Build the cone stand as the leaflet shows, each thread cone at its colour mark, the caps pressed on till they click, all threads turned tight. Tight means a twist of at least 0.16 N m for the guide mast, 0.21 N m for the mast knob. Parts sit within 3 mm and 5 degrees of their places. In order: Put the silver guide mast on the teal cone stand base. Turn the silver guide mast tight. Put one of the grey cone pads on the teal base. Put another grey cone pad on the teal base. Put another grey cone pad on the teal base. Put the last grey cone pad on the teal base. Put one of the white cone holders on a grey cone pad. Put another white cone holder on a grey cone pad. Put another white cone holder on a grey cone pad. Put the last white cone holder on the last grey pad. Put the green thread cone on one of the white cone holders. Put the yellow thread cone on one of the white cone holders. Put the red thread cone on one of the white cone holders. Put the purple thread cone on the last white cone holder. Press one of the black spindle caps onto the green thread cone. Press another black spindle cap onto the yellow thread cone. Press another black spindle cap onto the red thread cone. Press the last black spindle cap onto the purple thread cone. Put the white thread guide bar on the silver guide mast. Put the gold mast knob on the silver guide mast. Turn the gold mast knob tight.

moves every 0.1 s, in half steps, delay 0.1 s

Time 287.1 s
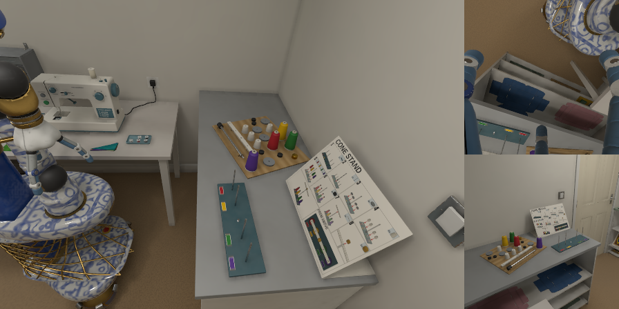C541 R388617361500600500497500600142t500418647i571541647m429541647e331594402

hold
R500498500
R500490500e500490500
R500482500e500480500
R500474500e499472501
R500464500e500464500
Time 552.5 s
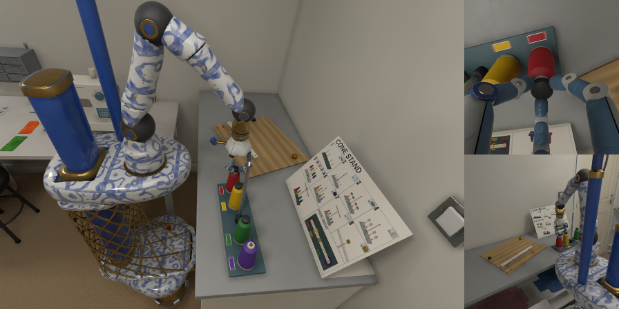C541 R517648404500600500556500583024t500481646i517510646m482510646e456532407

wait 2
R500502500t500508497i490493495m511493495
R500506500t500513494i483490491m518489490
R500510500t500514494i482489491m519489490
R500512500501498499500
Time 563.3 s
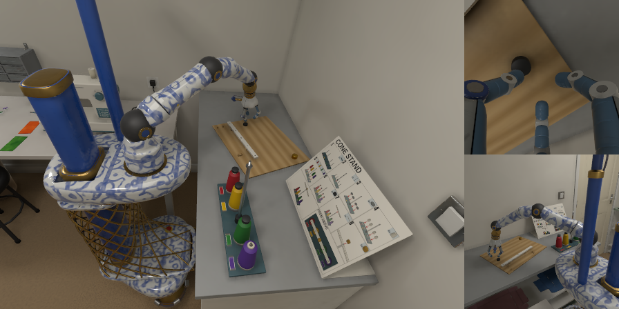C541 R542669535510599512566484573041t500469648i524514647m476514646e487585468

R487506485482500516500
R488512486488500510500
R493524490
R496526496
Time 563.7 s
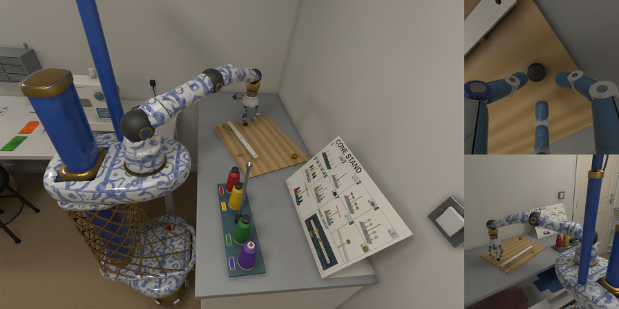C541 R539672532500600501567499574040t500472647i524514647m476514646e488593471

hold
hold
hold
R497518497499500501500
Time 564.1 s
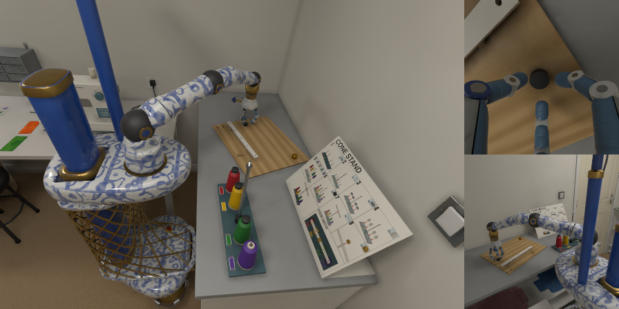C541 R539674532500600500567500574040t500472647i524514647m476514646e488594471

R494532494
R496524496
R499506499
hold
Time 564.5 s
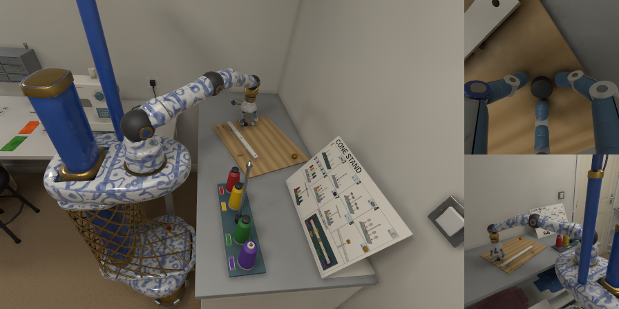C541 R538679531500600500567501574039t500472647i524514647m476514646e488595471

hold
Rt500506500i495497500m504497501
Rt500512500i490495500m508495501
Ri490495500m510494500
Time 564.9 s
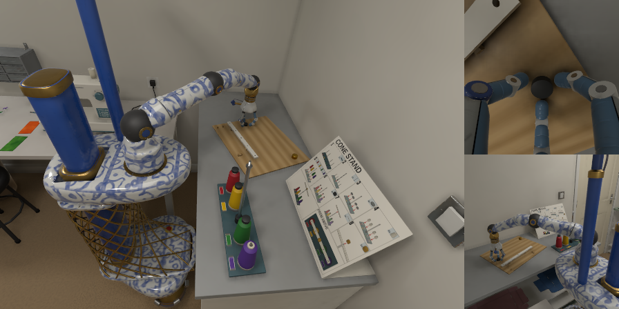C541 R538678531500600500567500574031t500478647i520511647m478513647e488595471

Rt500503499i496498499m505497498
Rt500504497i494496496m508495496
hold
R497492497t500506498i493496497m508495497
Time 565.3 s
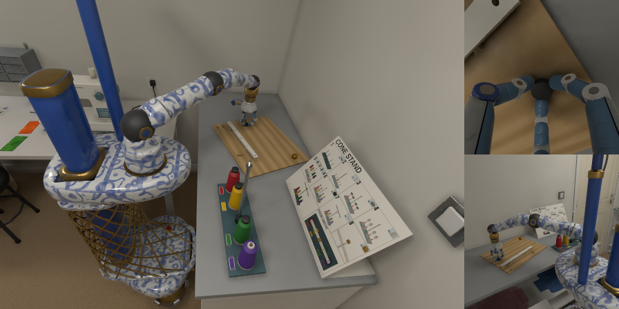C541 R538679531500600500567500574024t500481646i517509646m481511646e488595471

R495472490
R489458468m508496497
R477458437501498501500
R465464415500496503500
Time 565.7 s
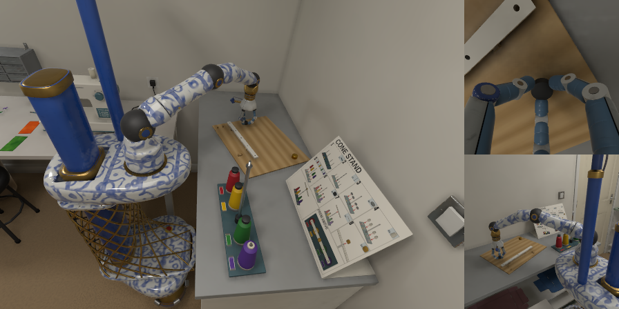C541 R535672524500600500567500575023t500482646i517509646m481511647e487580465

R461470402500496503500
R460474396500496503500
R462476395500496503500
R460476394499496504500
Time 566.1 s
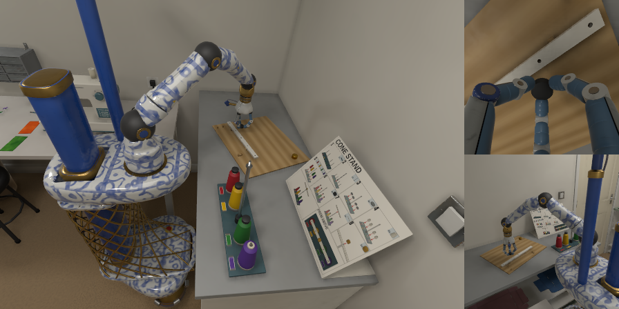C541 R527666503499600502564499577023t500482646i517509646m481511647e483559450

R460478394499496504500
R462480395499496504500
R463480393499496504500
R465480395499496504500
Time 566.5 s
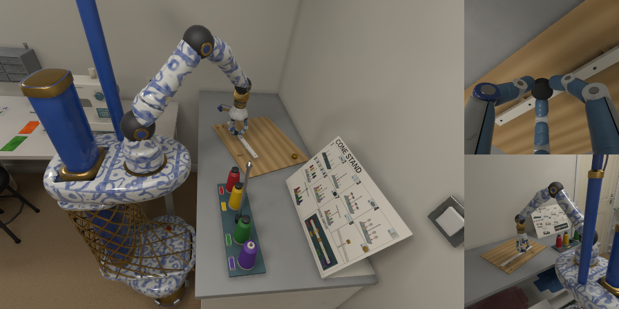C541 R518662480497600502562500578023t500482646i517509646m481511647e476546436

R466480393499496504500
R466482393500496503500
R466482393500496503500
R469482393499496504500
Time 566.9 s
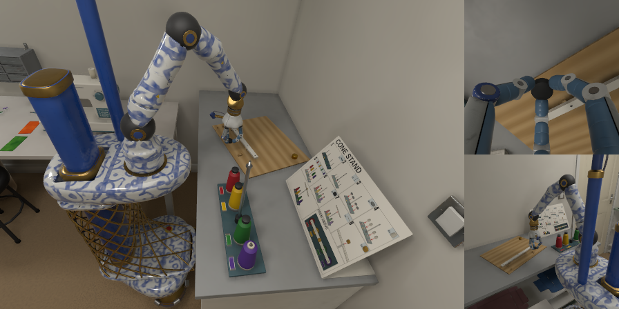C541 R510658457496600503560500580023t500482646i517509646m481511647e467537423

R472482393499496504500
R474484390500496503500
R474484390500496503500
R477484390500496503500
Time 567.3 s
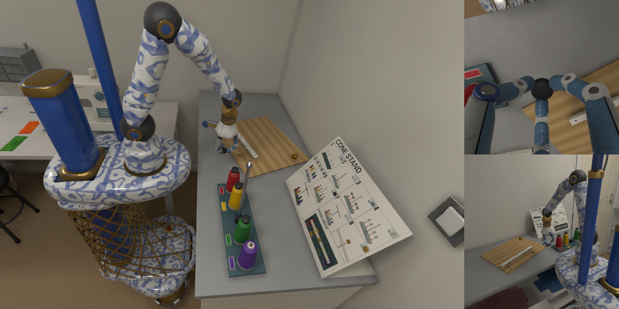C541 R504655434494600504558501582023t500482646i517509646m481511647e456532414

R481484389499496501500
R484484389499496501500
R487486391499496501500
R493486391500496500500
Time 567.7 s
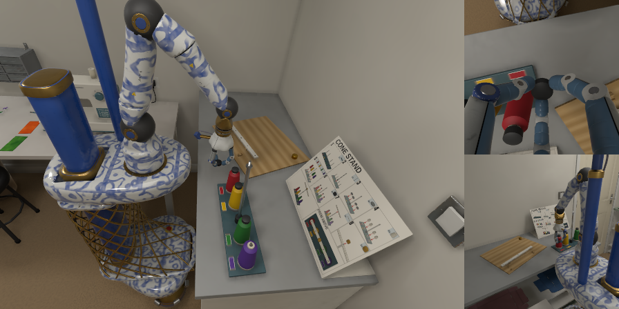C541 R500651411493600504556500583023t500482646i517509646m481511647e448530409

R496486388499496499500
R501484388497496500500
R507484388497496500500
R514486386499496499500
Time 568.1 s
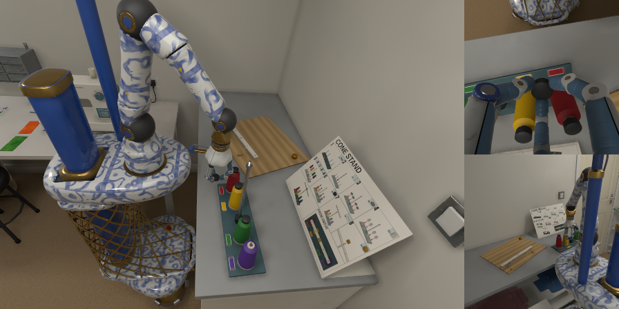C541 R499648387494600504553500585023t500482646i517509646m481511647e447530405

R521486385497494497500
R528484389497494497500
R535484393498494496500i492496497m507495498
R543486397497494494500
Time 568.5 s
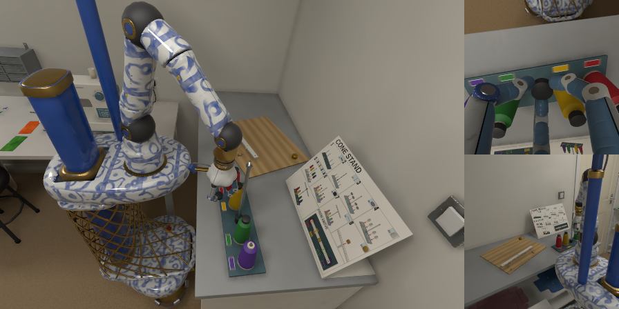C541 R504645364496600504550499587023t500482646i517509646m481511647e453532397

R551488400496494496500
R561490401496492496500
R570492406496492496500
R574496416496492496500
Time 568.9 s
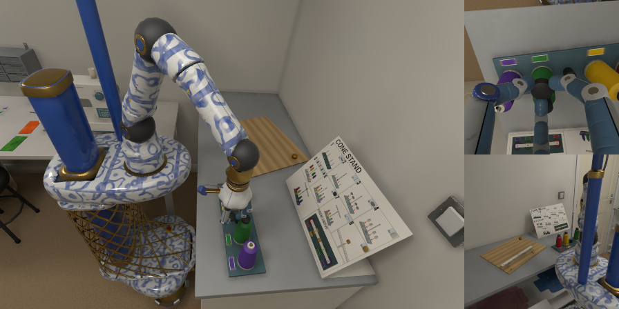C541 R516643343498600502545499589023t500482646i516509646m481510648e463539387

R574500427496492496500
R561508445498494496500
R539516465498496496500
R519516485497498497500i493496497m509496496
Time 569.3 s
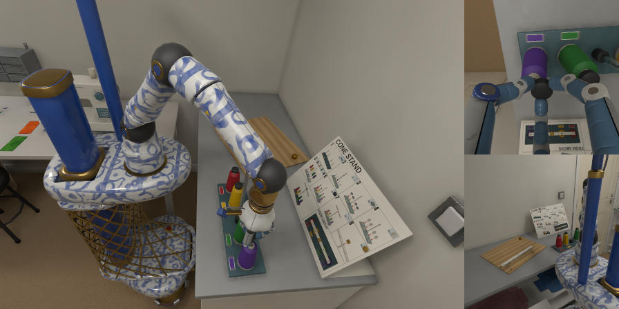C541 R528645331499600501541499591023t500482646i516509646m481510648e472547378

R507508496
hold
hold
hold
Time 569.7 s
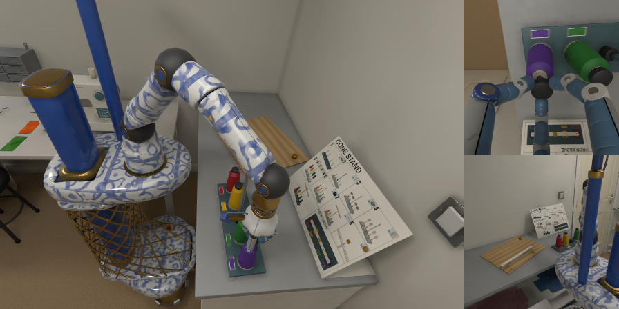C541 R529646330500600500541500591023t500482646i516509647m481511647e473548378

R500500500
R496500499
R491502497
R493504499
R496508499
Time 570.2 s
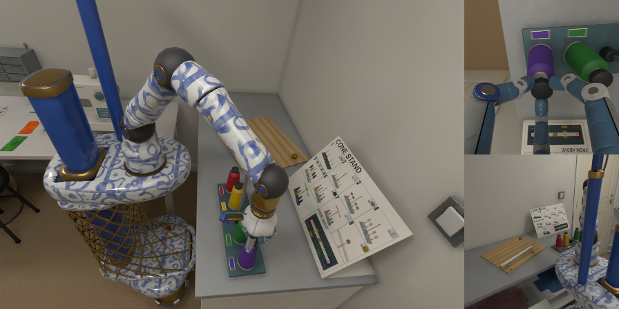C541 R527646330500600500541500591023t500482646i516509647m481511647e473547378

R499508499
R500506500
hold
hold
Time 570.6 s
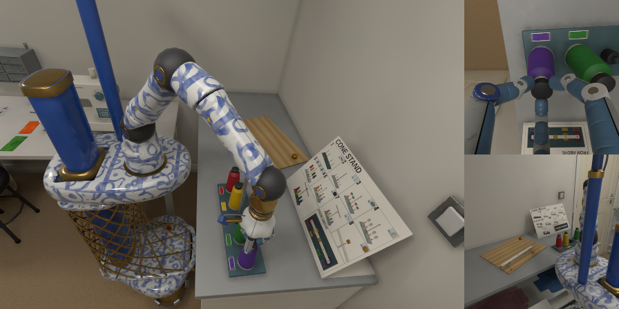C541 R527648330500600500541500591023t500482646i516509647m481511647e473548378

R500500500
hold
R500502500t501509496i488493494m513493494
R499506499t501514493i482490490m519489489
R499510499t501515493i481489489m520488489
R500512500
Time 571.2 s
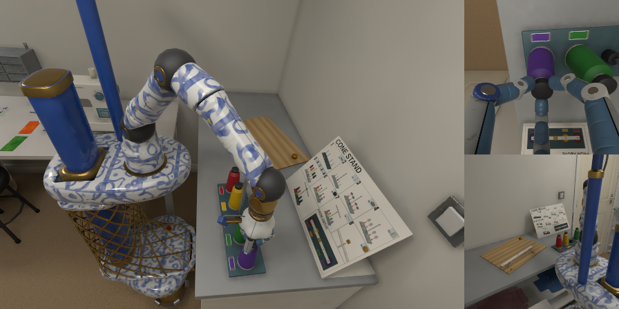C541 R527649330500600500541500591022t500483646i516509646m482510647e473548377

R500512500i481490489
R499516499
Rt501514493
hold
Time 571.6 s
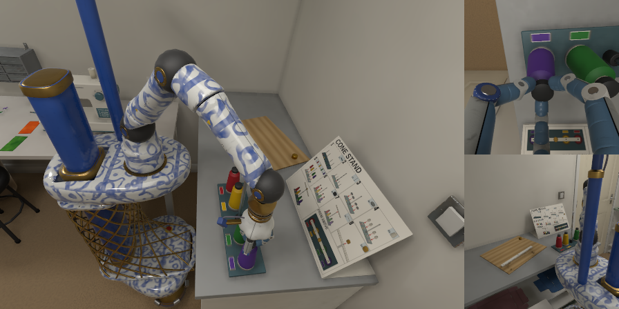C541 R527650330500600500541500591021t500484646i516509646m482510646e473548377

hold
R500510500t501510496i484491492m517490492
Rt500493504i499499501m502499501
Rt500469508i521512506m476514506
R499510499t500447504i545526504m462523504
Rt500450498i548528499m459524499
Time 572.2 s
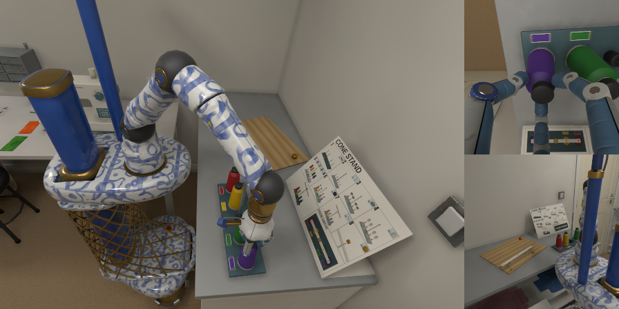C541 R527651330500600500541500591072t500453653i536520652m463522652e474549377

Rt500467494i531519496m469518495
Rt500484495i517510495m480511495
Rt500494498i508505497
Rt500497499
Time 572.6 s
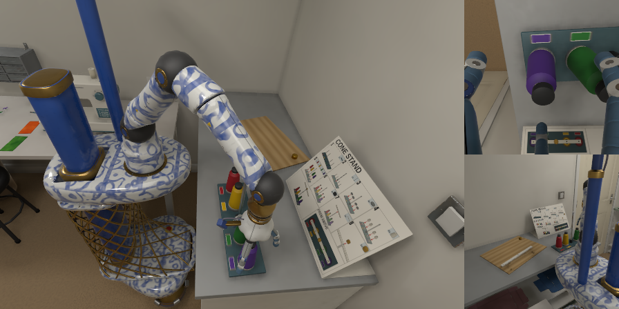C541 R527651330500600500541500591142t500419647i569540648m431540647e474549377

Rt500498499
Rt500499499
R497484506t500509500i495497500m505497500
R493458516501500501500t500513500i490494500m510495500
